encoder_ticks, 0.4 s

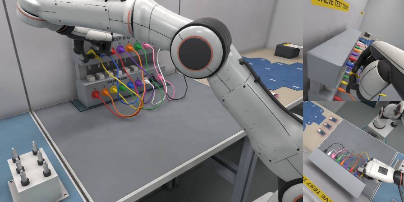R joints -36 38 50 -98 121 75, 730 212 1060, 38 -20 -90, 13 -95 27, 0, tips 25 52 155, 26 79 157, 9 64 90, -14 61 80, -31 59 73. Torso joints 357. Base. Camera -83 460 1312, 77 -45 -45, -50 -87 1
1641,2485,2612,938,3430,2902,0,25,52,155,26,79,157,9,64,90,-14,61,80,-31,59,73,357,0,0,2048

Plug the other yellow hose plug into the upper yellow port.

1645,2512,2566,928,3442,2876,0,26,56,153,27,75,154,9,64,90,-14,61,79,-31,59,73,357,0,0,2048
